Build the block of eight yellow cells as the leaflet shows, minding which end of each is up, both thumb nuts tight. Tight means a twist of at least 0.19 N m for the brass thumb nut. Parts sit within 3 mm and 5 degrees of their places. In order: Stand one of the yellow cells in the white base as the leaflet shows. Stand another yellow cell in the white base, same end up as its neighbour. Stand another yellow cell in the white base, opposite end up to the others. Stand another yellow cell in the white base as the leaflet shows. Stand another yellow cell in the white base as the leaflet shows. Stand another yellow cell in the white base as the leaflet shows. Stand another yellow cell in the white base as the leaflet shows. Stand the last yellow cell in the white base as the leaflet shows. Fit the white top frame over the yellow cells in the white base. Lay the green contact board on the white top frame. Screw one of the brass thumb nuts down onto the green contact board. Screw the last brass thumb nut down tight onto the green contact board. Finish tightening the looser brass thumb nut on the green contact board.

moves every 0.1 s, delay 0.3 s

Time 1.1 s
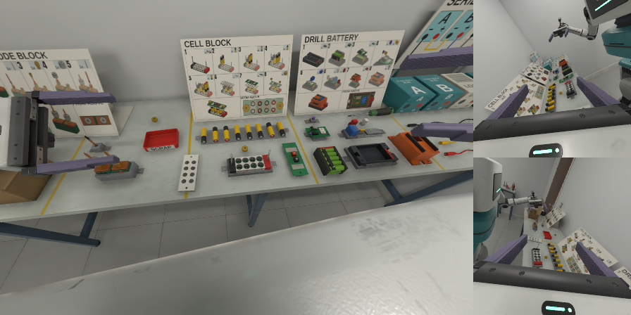C556 R571536305406521526520474594128e623574235 L435556307596512524518541410128e385582226 E488556

hold
B500500503
B499500511
B497500522
B495500533
R499500500 L499500499 B494500544
B494500553
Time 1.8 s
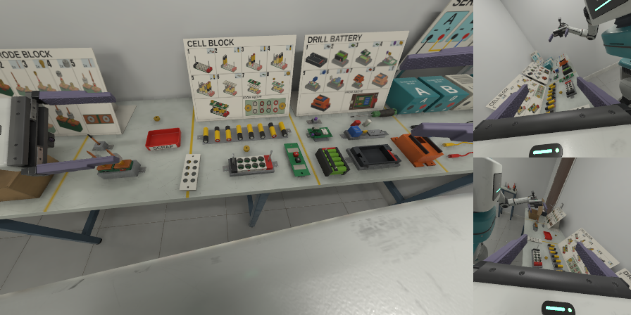C556 R571536306406521526520474594128e623574235 L435556307596512524518541410128e385582225 E488556

B493499560
B492499567
R500500500 L500499499 B491499572
B491500576
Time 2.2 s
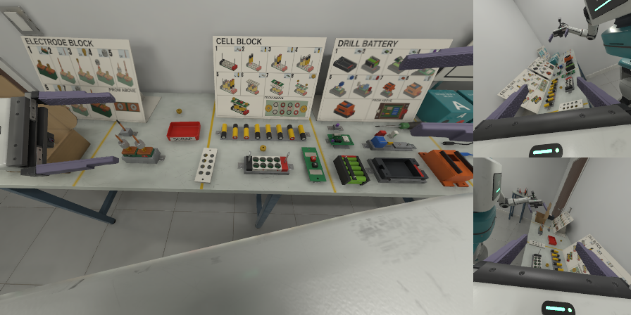C556 R571536306406521526520474594128e623574235 L435556307596512524518541410128e385582225 E488556

B491500578
B490499578
B490499576
B491499574
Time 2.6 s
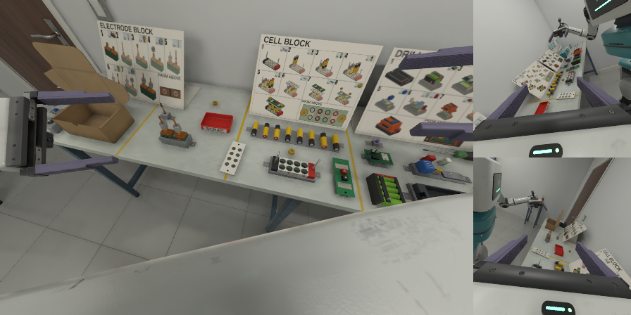C556 R571536306406521526520474594128e623574235 L435556307596512525518541410128e385582225 E488556

R500500500500500500500 B492500569
B492500563
B493500556
B494499548
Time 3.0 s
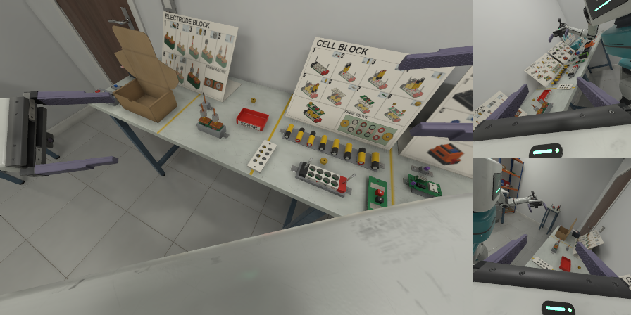C556 R571536306406521525520474595128e623573235 L435556307596512525518541410128e385582225 E488556

R501500500 B496499538
L501501501 B497500528
B498500517
R501500499 L501500501 B498500506
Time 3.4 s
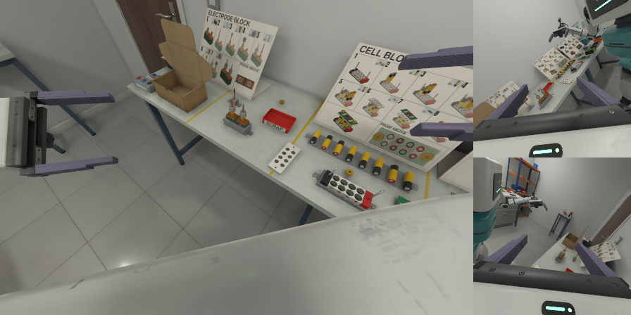C556 R571536306406521525519474595128e623573236 L435556307596512525518541410128e385582225 E488556

B494500497
R501500500 B484500490
B473501484
B463501478
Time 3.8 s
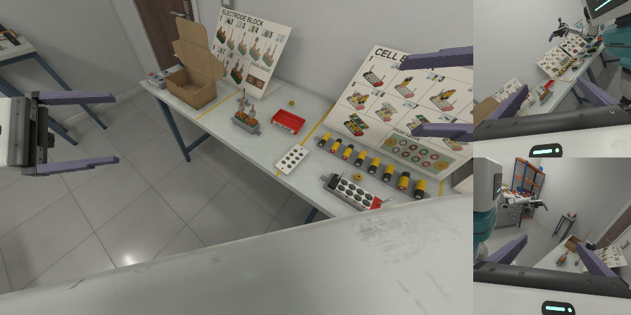C556 R571536305406521525520474595128e623574236 L435556307596512524518541410128e385582225 E488556

B455501473
B447501469
B441502466
R501499498 B437502464
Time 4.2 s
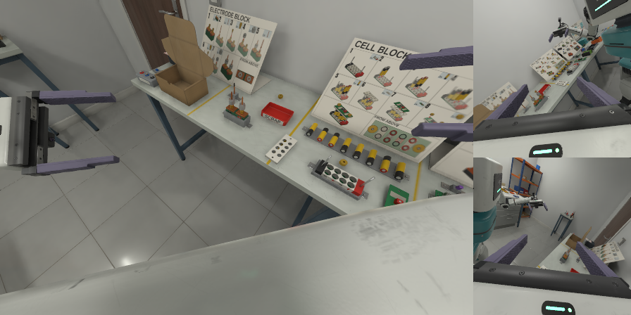C556 R571536305406521525520474595128e623573235 L435556307596512524517541410128e385582225 E488556

B434502462
R500500500 B433502461
L501500500 B434503461
L500500500 B437503462
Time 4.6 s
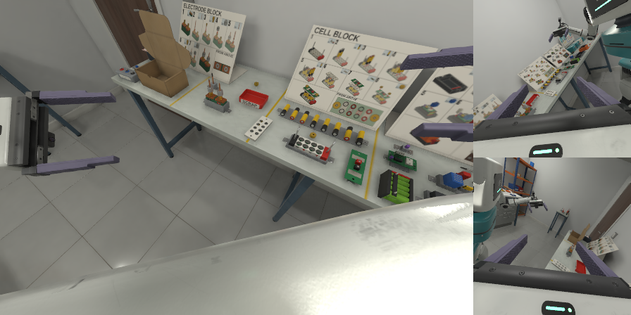C556 R572536305406521526520474595128e623574235 L435556307596512524517541410128e385582226 E488556

B441502465
B447501469
B454501473
B463501478
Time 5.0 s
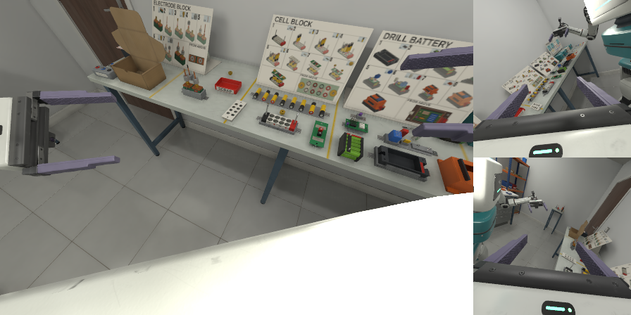C556 R572536305406521526520474594128e623574236 L435556307596512524517541410128e385582226 E488556

B472501483
R498501502 L499501501 B482500489
B493500495
B503500494
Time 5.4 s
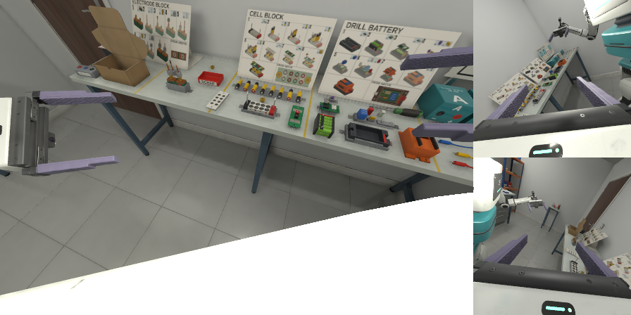C556 R572536305406521526520474594128e623574236 L435556307596512524518541410128e385582226 E488556

R500500502 B511500485
B518500472
L501500501 B526499460
B532498449
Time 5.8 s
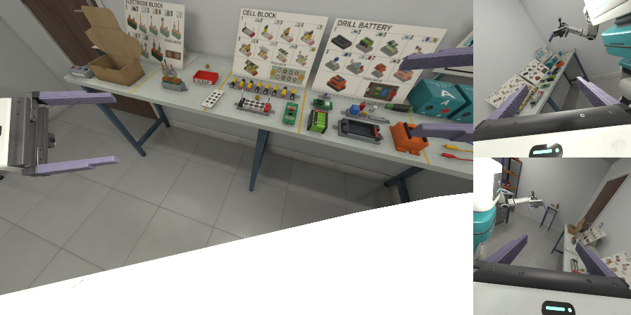C556 R571536306406521526520474594128e623574236 L435556307596512525518541410128e385582224 E488556

R501501501 B538498440
L501500501 B542498434
R500500500500501500500 B546497429
R500500500 B548496425
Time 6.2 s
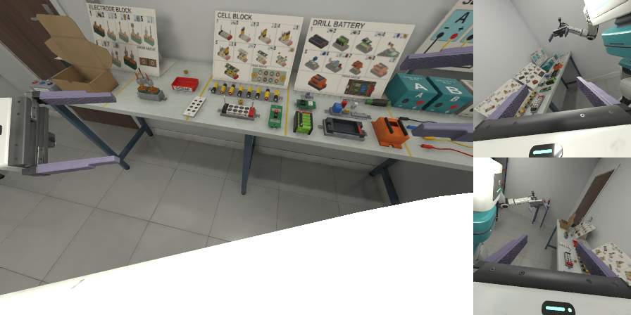C556 R572536305406521526520474594128e623574235 L435556307596512524518541410128e385582226 E488556

B549496424
L501500500 B548497425
B546497428
L500500500500500500500 B543497433
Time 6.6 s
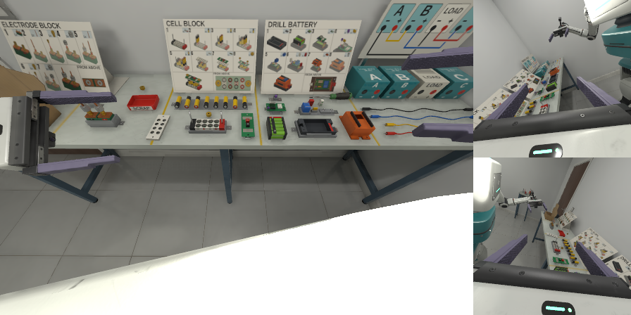C556 R572536305406521527521474594128e623574235 L435556307596512524517541410128e385582226 E488556

B538497440
B533498448
L500499498 B527499458
R499500500500499500500 B519500469
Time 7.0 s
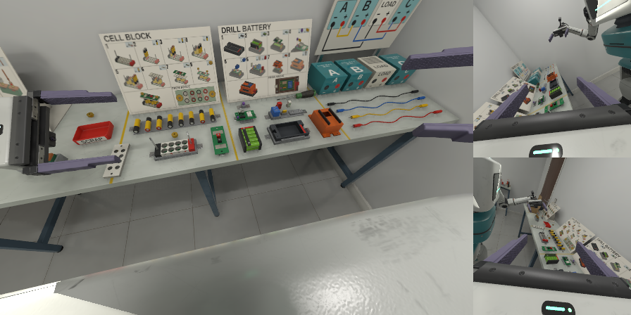C556 R572536305406521527521474594128e622574235 L435556308596512524517540410128e385582221 E488556

L499500499 B511500481
hold
R499499499 L499500498
hold
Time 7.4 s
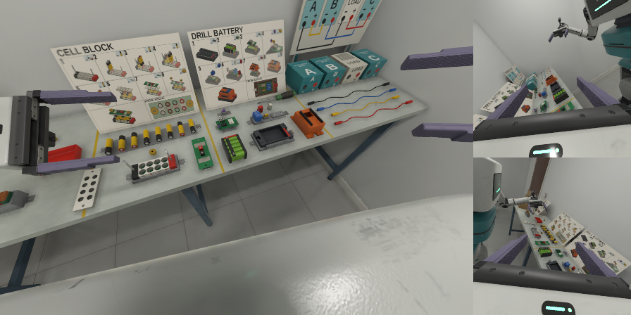C556 R572536305406521526520474594128e623574235 L435556307596512524517540410128e385582226 E488556

hold
hold
E503499
E521492
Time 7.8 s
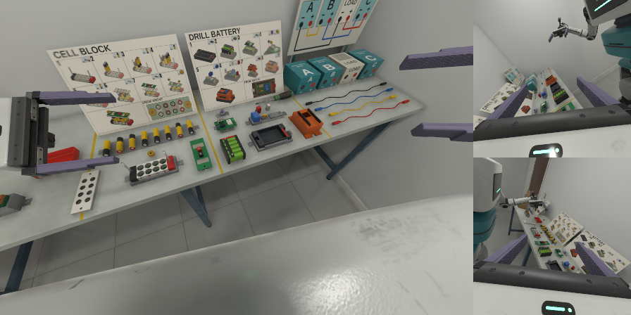C556 R571536306406521526520474594128e623574235 L435556307596512524517541410128e385582226 E488556

E551479
E584466
E608456
E614454
E601459
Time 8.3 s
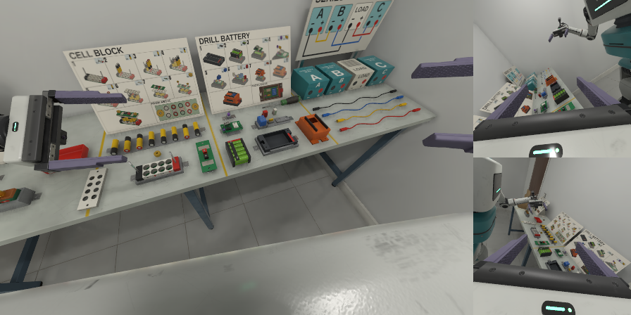C554 R577536299408521533527474593128e623574225 L441557311598512516510541409128e385583234 E493554

E571471
hold
hold
hold
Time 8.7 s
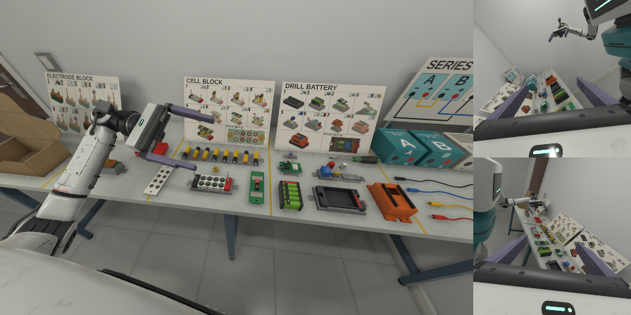C543 R602541249435521573569474568128e606579162 L489562325594512467465541416128e402588285 E522542

hold
hold
hold
L501501500500500500497
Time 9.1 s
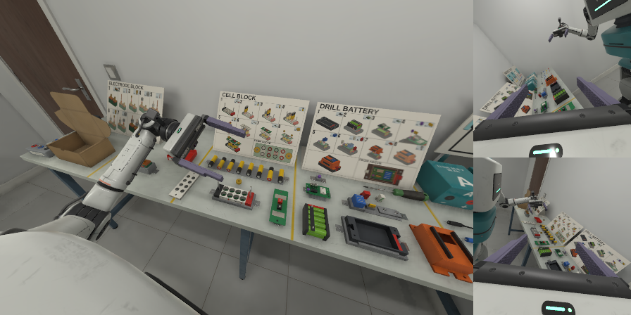C540 R603542239442521579574474561128e600580152 L498563325590512459458541419128e408589293 E527540

L504502502500497502500
L509505505499492504487
L516509510499485508500
L523513515498478512488
L528516519496473514500
L530518521495470515488e488491499
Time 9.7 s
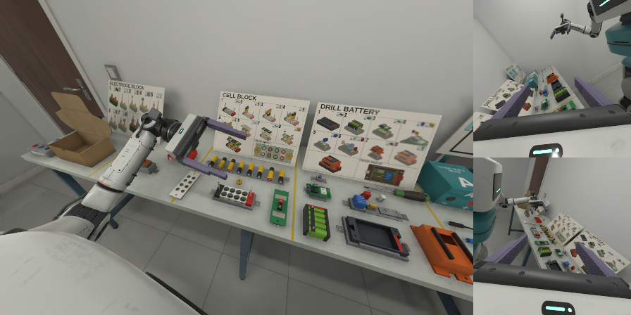C540 R603542239442521579574474561128e600580152 L501564327593516466463538415115e405589291 E527540

L530519521493468514500e496490508
L529518520492468513488e510494517
L528517520491467512500e531502523
L527517520489466512487e552508526
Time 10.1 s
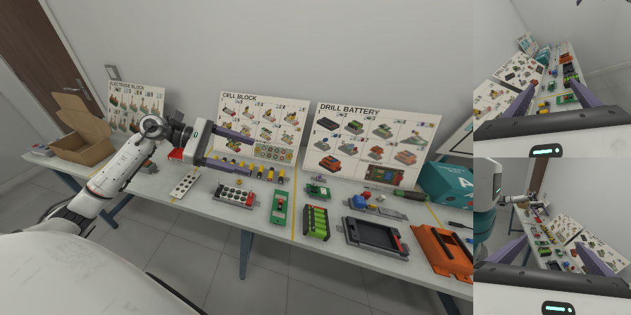C540 R603542239442521579574474561128e600580152 L513572335593536504493527404091e401585291 E527540

L526517520488466510500e567510525
L526517519488465509488
L526517517486465508500e576496520
L526517515486466507489e567480522
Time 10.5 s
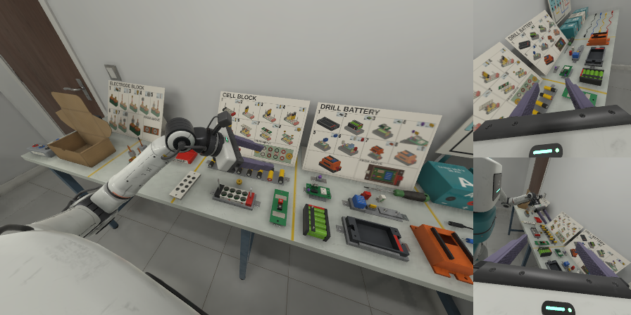C540 R603542239442521579574474561128e600580152 L525580343574555538536515408066e421588302 E527540

L524522513486466506500e556471521
L522528512486467504494e548471515
L519535509489473502500e534477509
L514541506492480501500e520484505
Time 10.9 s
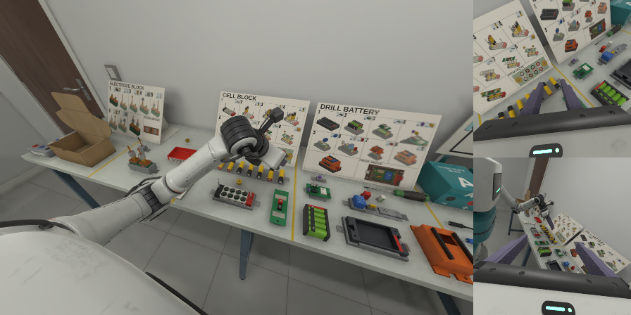C540 R603542239442521579574474561128e600580152 L537588351542572556576505436043e450581311 E527540

L507540503495489500500e505491504
L503535501497496499500e494495504
L501525500e492497504
L500515500e494498503
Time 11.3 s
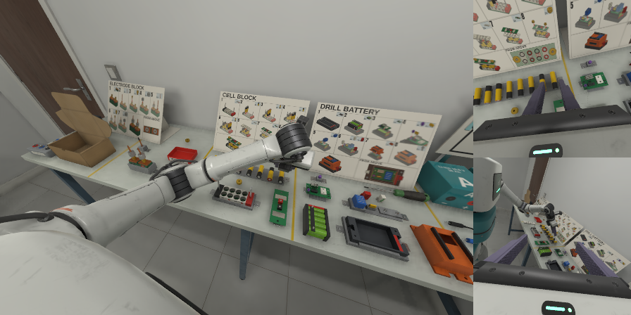C540 R603542239442521579574474561128e600580152 L544603354518581556595502468037e461573313 E527540

L500507499e496497503
L500503500e497495503
Le498494503
hold
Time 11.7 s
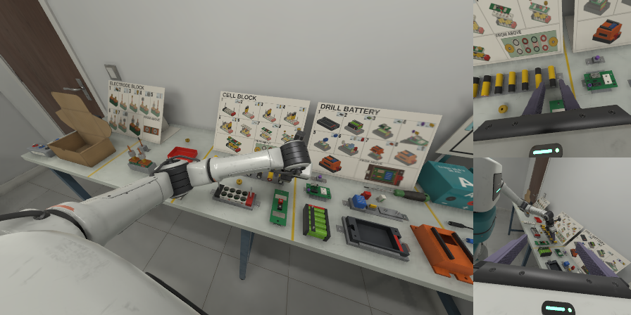C540 R603542239442521579574474561128e600580152 L545612354517582555595500469037e459572314 E527540

hold
Le499497502
hold
hold
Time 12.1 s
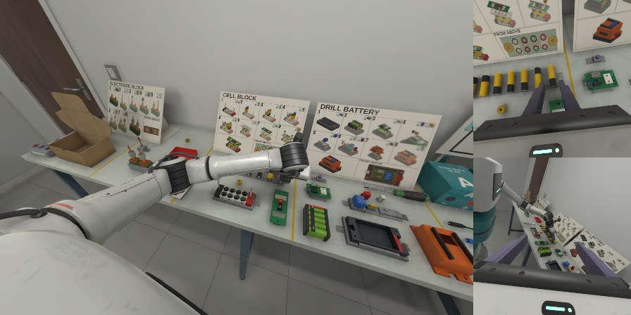C540 R603542239442521579574474561128e600580152 L545613355518582555595500469037e459570316 E527540

L500502501
L501505502e499496502
L501510504e499493503
L502514506e500497501
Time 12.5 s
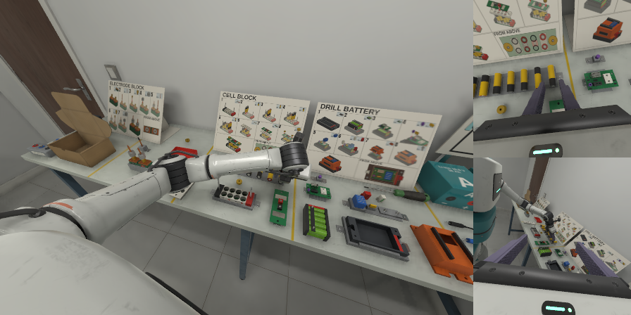C540 R603542239442521579574474561128e600580152 L545613355518582554595500469037e458570316 E527540

L501517506
L502516505
L502512504
L501507503
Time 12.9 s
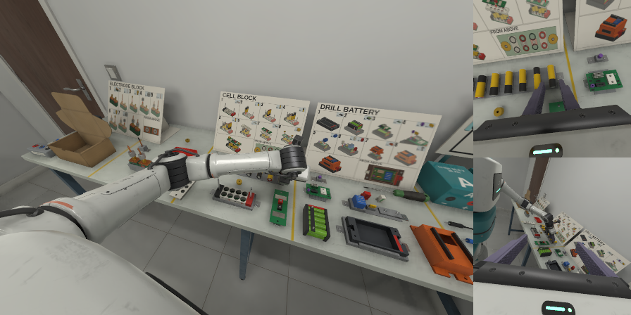C540 R603542239442521579574474561128e600580152 L545618357518582554595500469037e458569316 E527540

hold
L500501500
L500500500500500500463
hold
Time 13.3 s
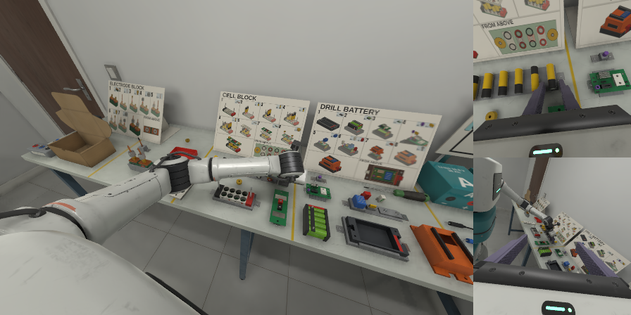C540 R603542239442521579574474561128e600580152 L546623358518582554595500469037e459570316 E527540

hold
hold
hold
hold
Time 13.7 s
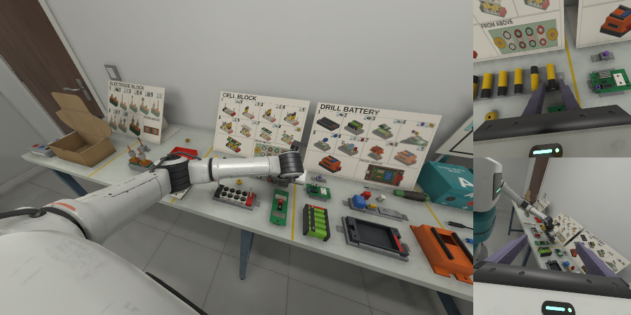C540 R603542239442521579574474561128e600580152 L546623358518582554595500469029e459570316 E527540

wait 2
L500493500
L500485500
L500471500501501502500
L499460500503504505500
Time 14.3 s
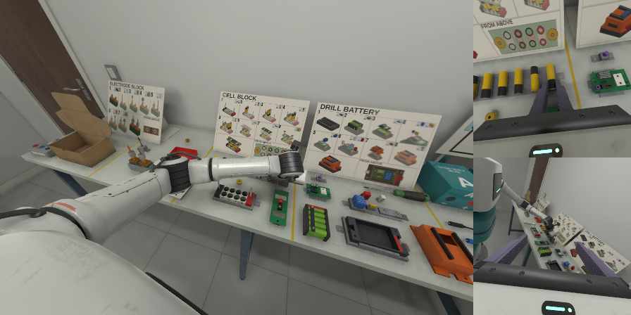C540 R603542239442521579574474561128e600580152 L546622358518582554595500469020e459569316 E527540

L498457500505508510500
L494463499507512515500
L486474498508515521500e504471508
L477484496508517525500e500470508
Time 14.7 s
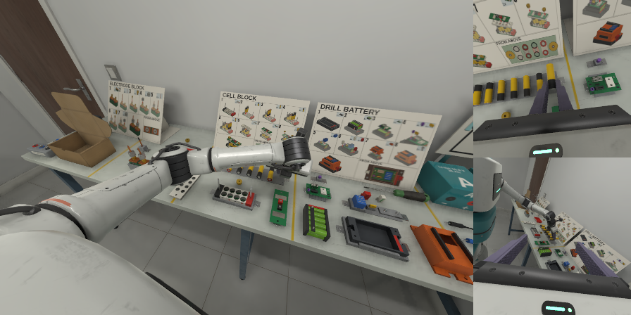C540 R603542239442521579574474561128e600580152 L545609358516581556593506465020e460565318 E527540

L470489494507518528500e494467508
L465490492505518530500e493465507
L461491492502517531500e495464505
Re500500499 L461491491500516532500e496462503
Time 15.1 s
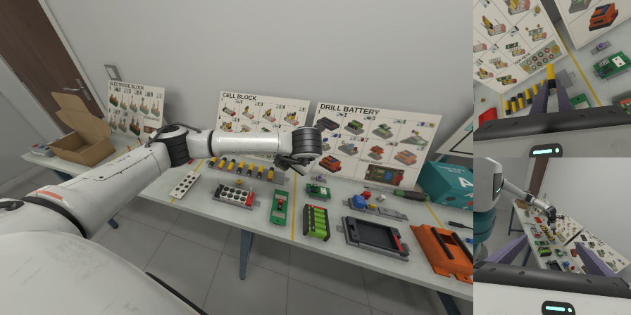C540 R603542239442521579574474561128e600580152 L538598357504577563575540447020e461552321 E527540

L461491490498516532500e498458500
L461491490496515532500e502453496
L461490490494514533500e506452492
L462490489492514533500e508460490
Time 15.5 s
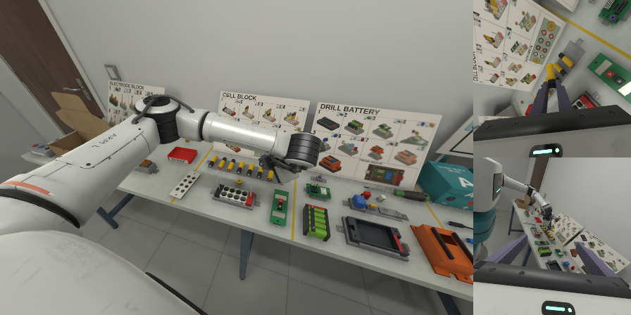C540 R603542239442521579574474561128e600580152 L519594353484572568526570433020e458532324 E527540

L462491489489513533500e506467490
L462491489487512533500e504477492
L468492490484512532500e503487495
L475494491482511531500e511486492
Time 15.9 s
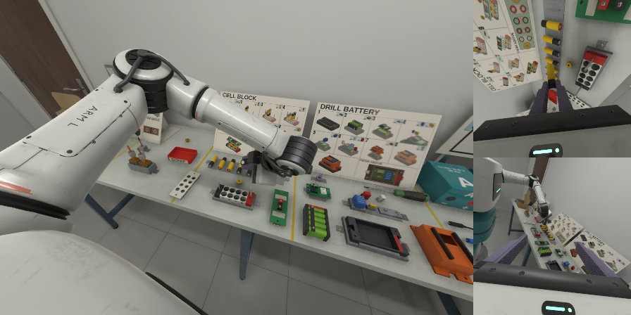C540 R603542239442521579574474561128e600580152 L504590349466566567482565426020e459517321 E527540

L484495494482510528500e516489491
L492497496484508524500
L496501498487505517500
L498505499491503510500
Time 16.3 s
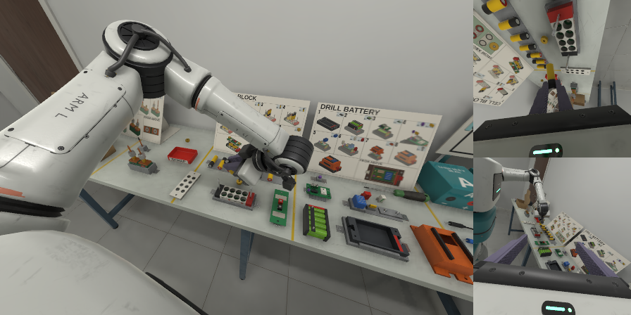C540 R603542239442521579574474561128e600580152 L490587345445560558442523422020e464508317 E527540

L499513499496502505500
L500523500
L501530500500501500500
L501531500
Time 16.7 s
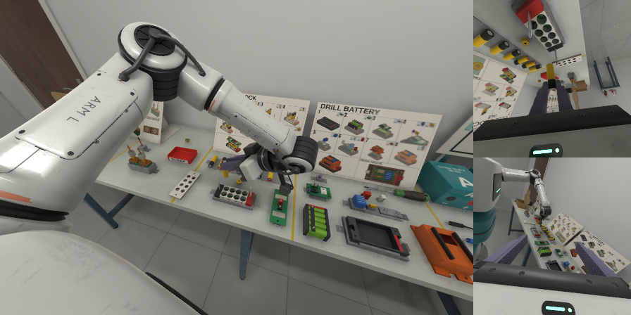C540 R603542239442521579574474561128e600580152 L489589344437557553436500423020e468511316 E527540

L500524500
L500514500
L500506500
hold
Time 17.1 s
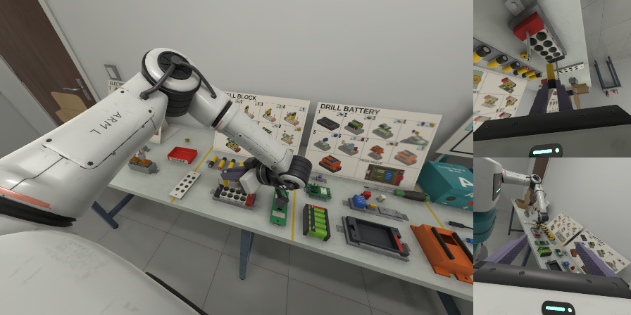C540 R603542239442521579574474561128e600580152 L489601344437557553435500424020e471519318 E527540

L500501500
hold
hold
hold
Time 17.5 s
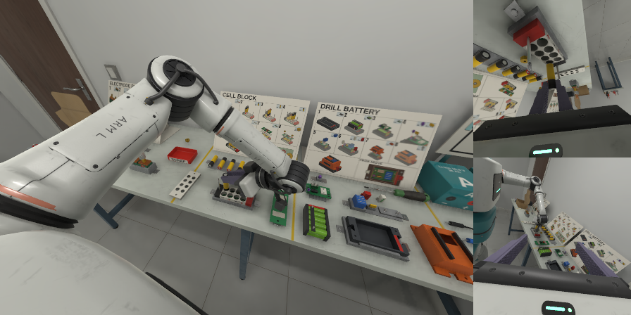C540 R603542239442521579574474561128e600580152 L489603344438557553435500424020e472520318 E527540

L500500499
L501501498
L501504498
L500507499
L500511500
L500512500
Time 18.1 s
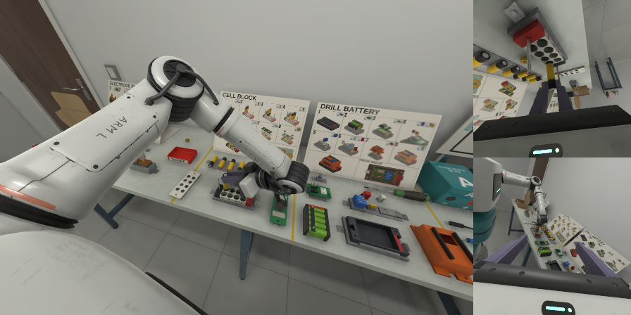C540 R603542239442521579574474561128e600580152 L489603344438557553435500424020e472520318 E527540

L500510500
L500506500
hold
hold
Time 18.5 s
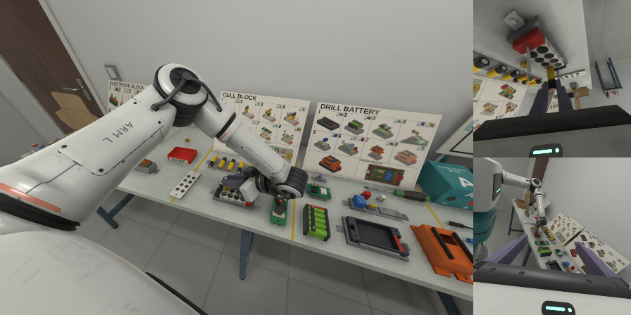C540 R603542239442521579574474561128e600580152 L489608344438557554435500424020e473523318 E527540

hold
L500500500500500500510
L500500500500500500505
hold
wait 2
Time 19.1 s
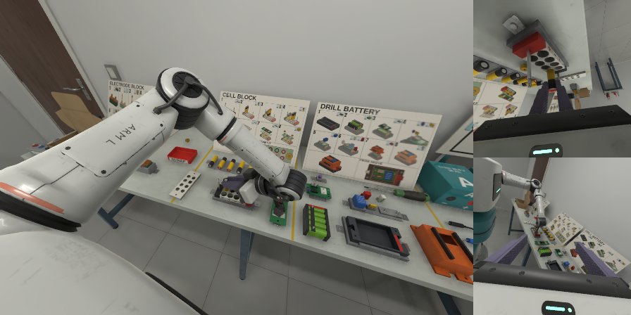C540 R603542239442521579574474561128e600580152 L489609344438557553435500424020e473524318 E527540

hold
hold
hold
L502494499
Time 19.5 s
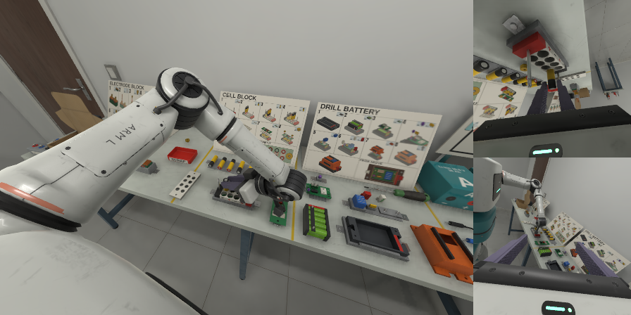C540 R603542239442521579574474561128e600580152 L489609344438557553435500424025e473524318 E527540

L503486497
L505475496
L506468495500499499500
L506472496503498496500
L506481499508497492500
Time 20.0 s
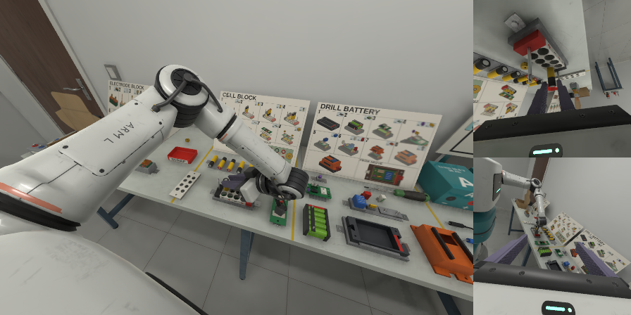C540 R603542239442521579574474561128e600580152 L490606343438557553435500424025e473522318 E527540

L508491504512495485500
L511497509516492478503
L516499513518490473500
L521499516518489470505
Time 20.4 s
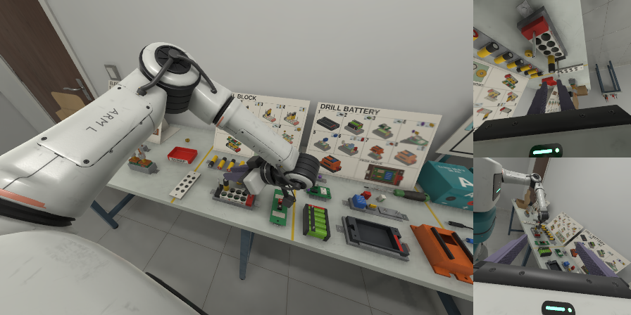C540 R603542239442521579574474561128e600580152 L493594342441559556438513422025e470514317 E527540

L522498517516488468500
L522498516514487467500
L522498516511486466500e482499505
L521499516509485466504e482501505
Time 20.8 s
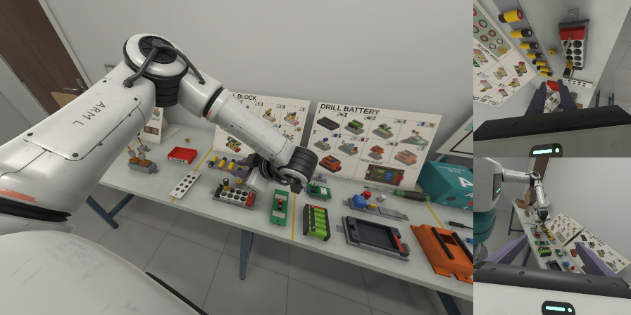C540 R603542239442521579574474561128e600580152 L500594347456564563460549423030e466513318 E527540

L522498516506485467500
L522499516504485467500
L521498515502484467500
L519500513499483468500
